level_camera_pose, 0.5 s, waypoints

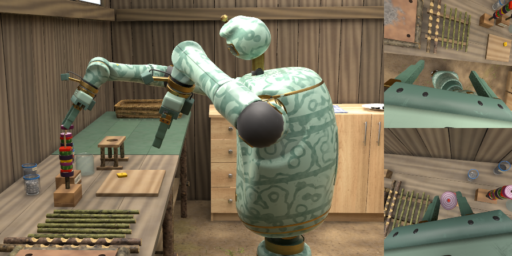R -426 309 1661, -52 83 -18, -33 0 95, 40. L -78 260 1256, -35 90 26, 16 -21 96, 110. Base. Camera 586, 0 19 98, 100 1 0
R394577665448583482467500595040 L481565564465590526516479596110 B500500500

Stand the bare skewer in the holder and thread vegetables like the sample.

R391589664447583482468500595036
